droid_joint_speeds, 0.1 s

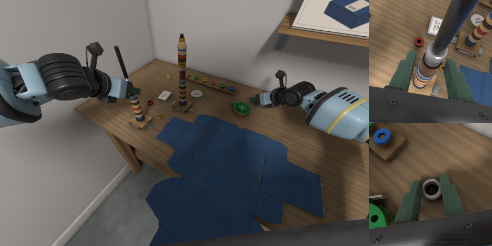R joints 92 55 -70 76 66 -35 -168, 716 -403 819, 74 16 -66, 22 -98 1, 27. L joints 125 45 -94 110 55 -52 -127, 629 134 969, 69 -33 -64, -43 -90 0, 41. Torso joints 360. Base. Head -6 49. Camera 208 -8 1259, 66 -7 -75, -10 -99 0

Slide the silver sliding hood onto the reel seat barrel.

[0.08, 0.05, 0.03, 0.11, 0.00, -0.13, 0.04, 0.79, 0.02, 0.18, 0.02, 0.26, -0.03, -0.06, 0.06, 0.63, 0.000, 0.000, 0.000, 0.00, 0.00, 0.00]
